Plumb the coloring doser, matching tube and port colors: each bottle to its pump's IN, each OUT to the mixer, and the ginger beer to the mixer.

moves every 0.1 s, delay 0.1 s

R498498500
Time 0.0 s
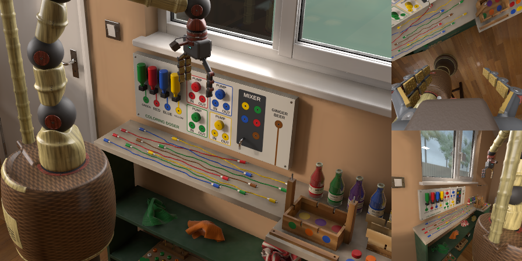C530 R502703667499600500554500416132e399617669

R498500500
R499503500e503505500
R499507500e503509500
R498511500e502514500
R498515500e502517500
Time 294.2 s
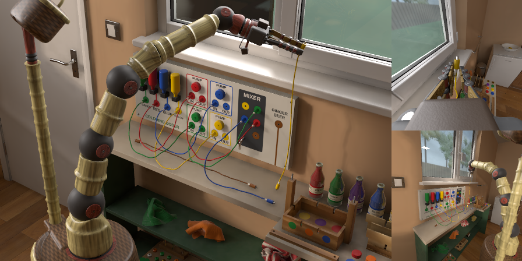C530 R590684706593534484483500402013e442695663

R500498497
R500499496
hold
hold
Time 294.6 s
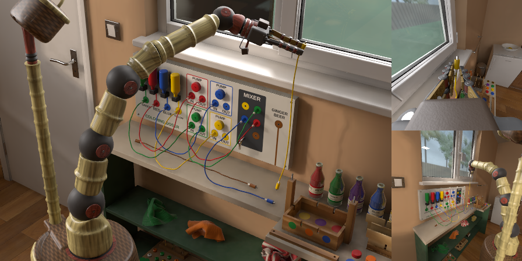C530 R590684705593534484483500402013e442695663

hold
hold
hold
hold
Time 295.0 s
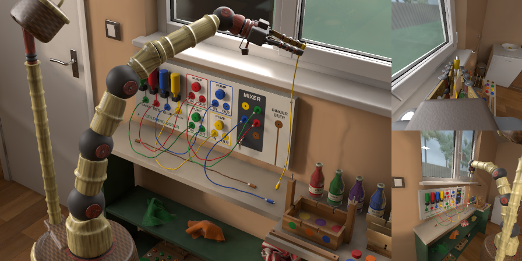C530 R590684705593534484483500402013e442695663

R492505503500500502500
R484513509501500505500
R476520516501499507500
R470525519501499508500
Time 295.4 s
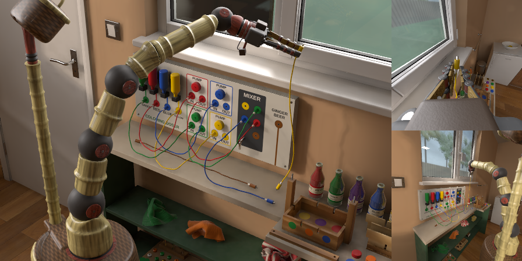C530 R586688708591539484483500401013e439694663

R466529522501498510500
R465531523501497511500
R465533524501496511500
R465533524501495511500
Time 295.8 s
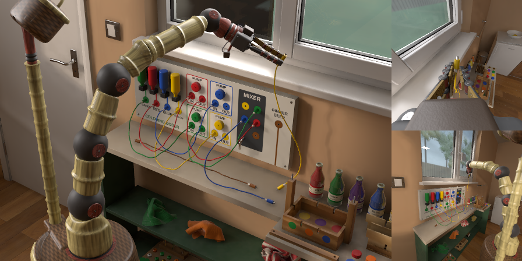C530 R571702718585551488486499401013e433692662

R465532523501494511500
R465533523501493511500
R465533523501493511500
R464533523501492511500
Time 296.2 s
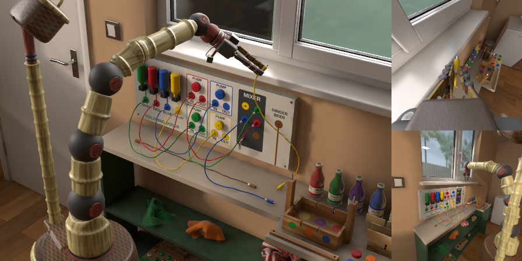C530 R556716729577563496495499400013e427691660

R465533522500490511500
R466534519500488511500
R470532514499485510500
R473530509499483508500
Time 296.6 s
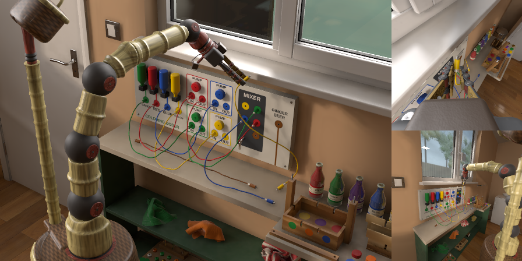C530 R541731738567574506511498401013e423690657

R477527505499482507500
R480525502498482506500
R483523501498482505500
R484522499498482505500
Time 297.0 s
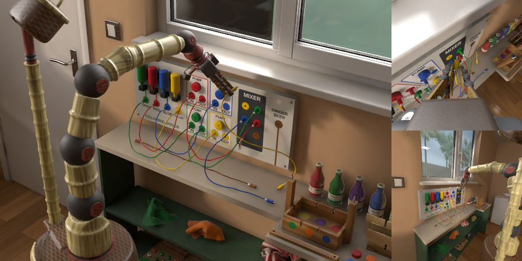C530 R531744741557580520537497407013e418689652

R485521498498481505500
R486521497498481504500
R486523498498482504500
R485525498498482504500
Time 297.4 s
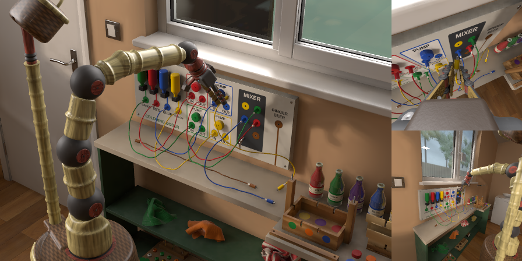C530 R525754741544584532561498421013e417689649

R485532499498482504500
R486539500498483503500
R488546502499487503500
R491550504499492502500
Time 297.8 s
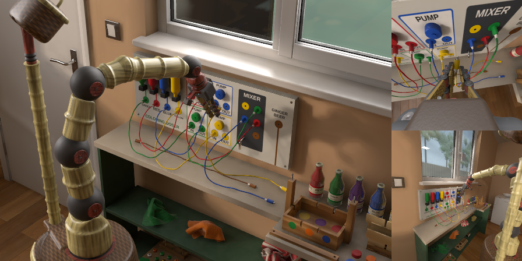C530 R519769741531587539579499439013e419690650

R495551505
R497551507500499500500
R501551508
R505549511
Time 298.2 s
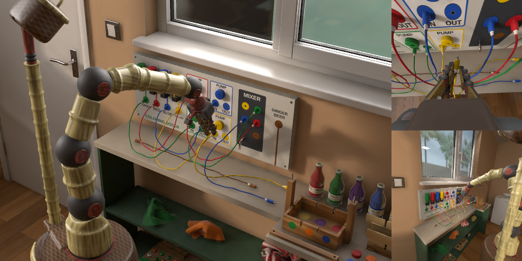C530 R517792745528588539582500443013e425693655

R510543515
R513535518
R513523517
R510511514
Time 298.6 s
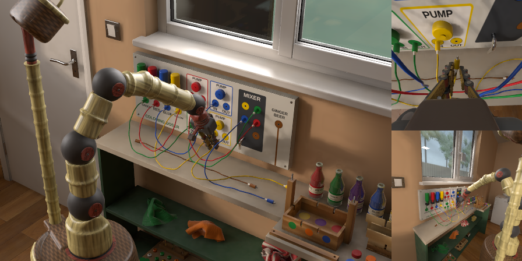C530 R521811752527588539582500443013e435698665

R505502507
R501498502
hold
R500498499
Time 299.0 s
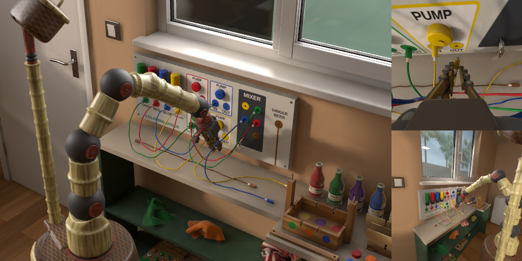C530 R524812755528588540582500442013e437699667

hold
hold
R500498499
R501498499
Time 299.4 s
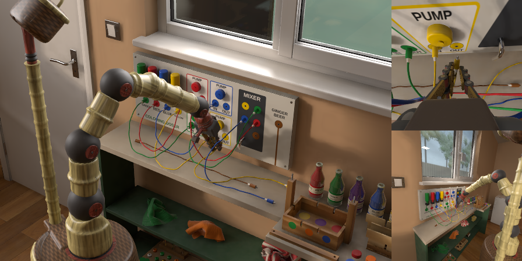C530 R524812755528588540582500442013e437699667

hold
R500498499
hold
hold
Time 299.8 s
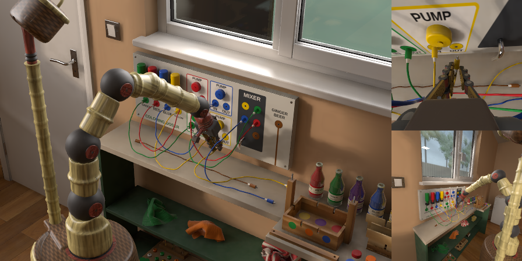C530 R524812755528588540582500442013e437699667

R500498505500499500500
R501498511
R504496511
R505494507
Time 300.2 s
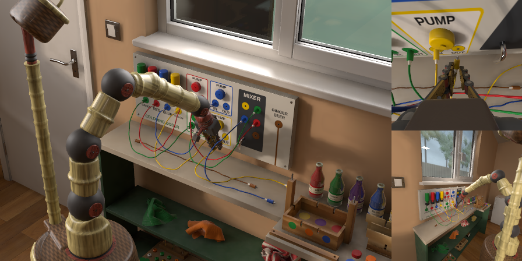C530 R524812758527588540582500443013e438700669

R505493504
R504494503
R503496502501500500500
R503497501501500499500
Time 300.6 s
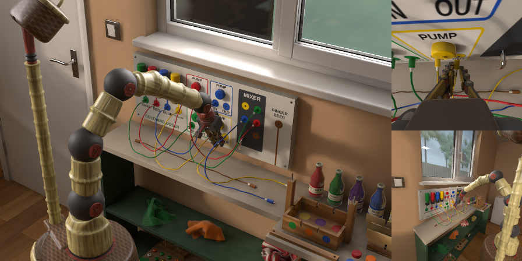C530 R526810761527588540582500443013e439700670

R502495499503500498500
R500492498505500497500
R499490496506500496500
R500490495507500495500
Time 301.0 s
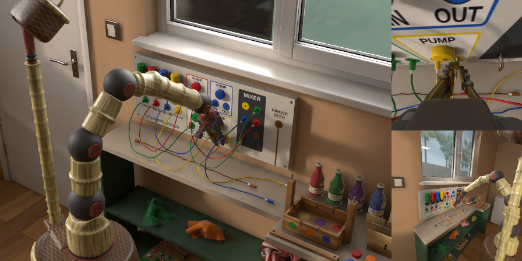C530 R527809761530585544582500443013e437700668

R501491496506500496500
R500494497505500497500
R501497499503500498500
R501501498
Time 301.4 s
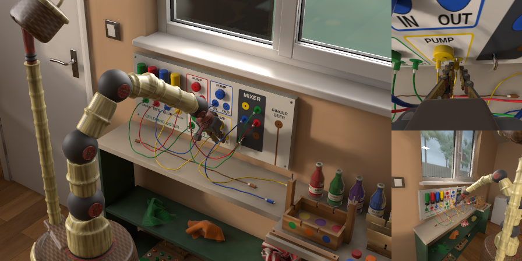C530 R527806760535579551582500443013e435699665

hold
R500499498
hold
hold
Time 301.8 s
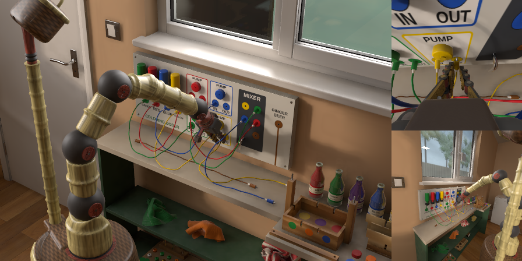C530 R528807760535579551582500443013e435700665

R497499495
R494500491
R493501490499500501500
R495503492497500502500
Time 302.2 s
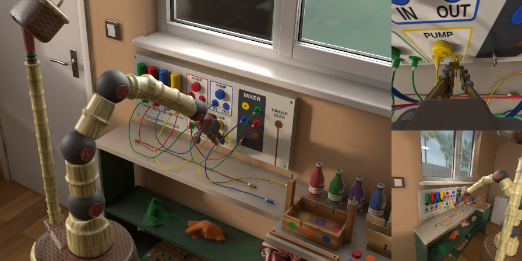C530 R526807757534579550582500443013e434699663

R497504496496500502500
R497505497496500502500
R497504497497500502500
R497504497497500502500
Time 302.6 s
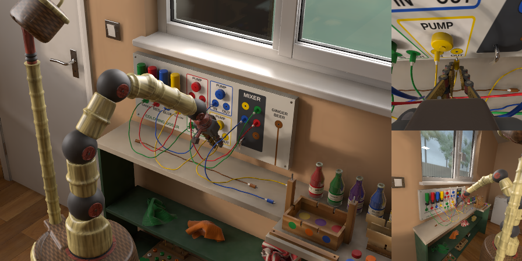C530 R524810756532583546582500443013e435699665

R498504497497500503500
R498504498497500503500
R498504498497500502500
R498503497497500502500
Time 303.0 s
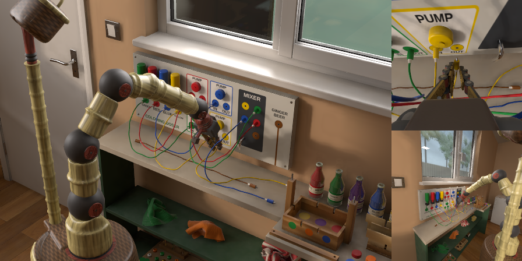C530 R524812755529586542582500443013e436699666

R498501497
hold
hold
hold
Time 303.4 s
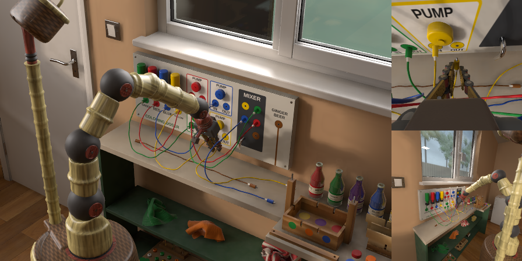C530 R523813755528587540582500443013e437699667

R503497504
R507496509499500500500
R508495510
R506493508
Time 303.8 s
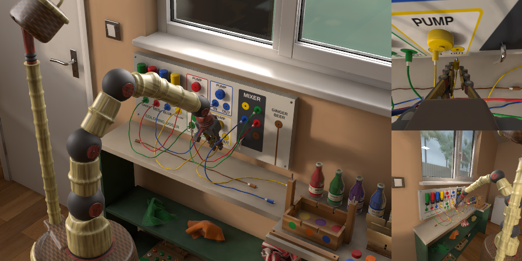C530 R526812758528588539582500443013e439700669

R504493504
R503493503
R503496502
R503497501501500500500
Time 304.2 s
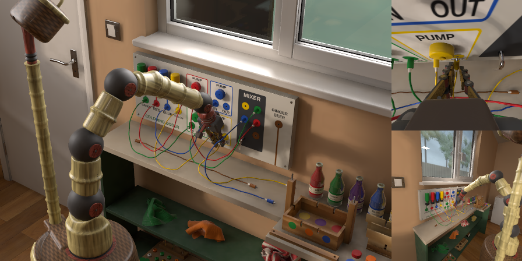C530 R527810761528588539582500443013e440701670

R501495499503500498500
R499492498505499497500
R498490497506500496500
R499490497507500495500
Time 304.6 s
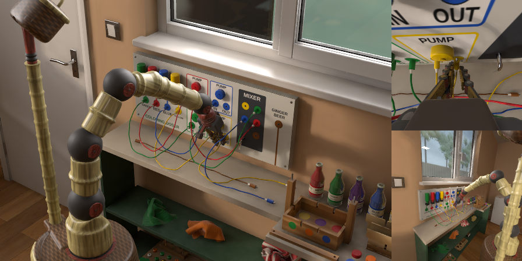C530 R527808760531584545582500443013e438700668

R499490498506500495500
R499493497505500497500
R500497498503500498500
R501502498
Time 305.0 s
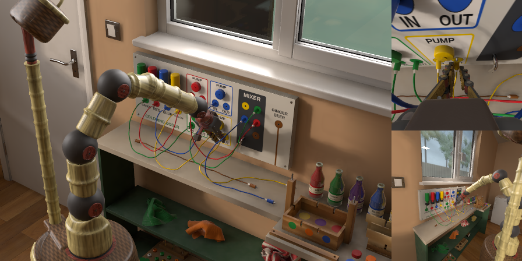C530 R527806760535579550582500443013e435699665

hold
hold
hold
hold
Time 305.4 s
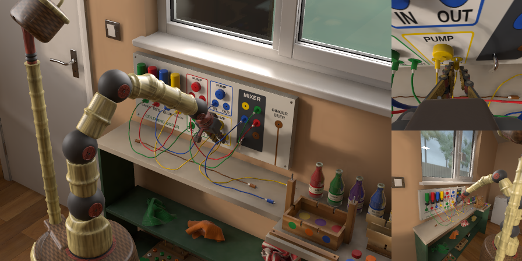C530 R528807760535579550582500443013e435699665

hold
R497499495
R494500491
R494501490499500501500
R495503492497500502500
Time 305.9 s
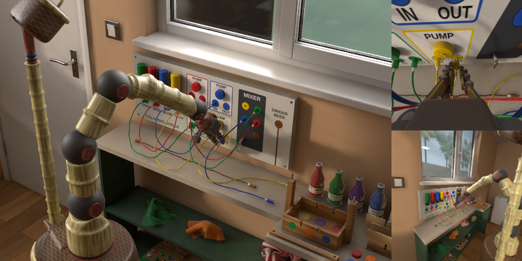C530 R526807758535579550582499443013e434699664

R497504495496500503500
R498505496496500503500
R498505496497500502500
R498504497497500502500
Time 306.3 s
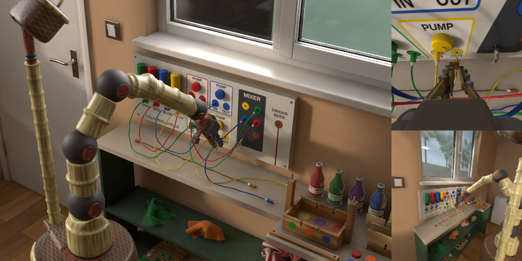C530 R525810756532583546582500443013e435699665

R498503497497500503500
R498504497497500502500
R498504497497500502500
R498504497497500502500
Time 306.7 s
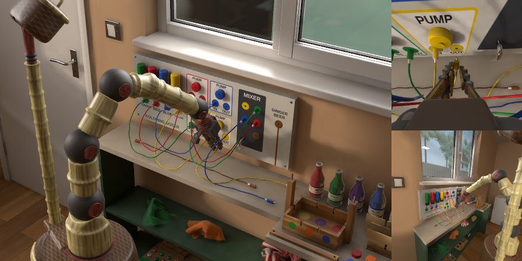C530 R524812755529586542582500443013e436699666

hold
hold
R499498499500500500500
hold
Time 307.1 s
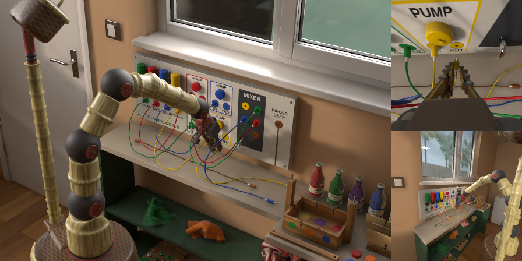C530 R524813755528587540582500443013e437699667

R500498499
hold
R503496503
R506495507
